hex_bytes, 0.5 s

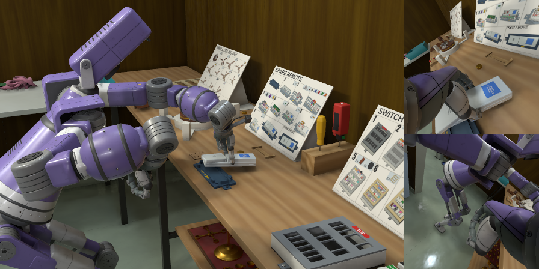R -171 558 1102, 0 100 0, -52 0 86, 0, tips 18 40 104, 21 52 106, 6 45 61, -10 44 55. L 81 647 1576, 14 99 0, 12 -2 -99, 48, tips 15 -11 125, 24 -75 125, 6 -75 126, -10 -43 56. Base. Camera 696, -1 34 94, 100 3 0

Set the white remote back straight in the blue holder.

800800800800800800FFF83190C75283E70A7468007F38378007E38347F78067B67F78638BBA6B800800800800800800800800800800800800800800800
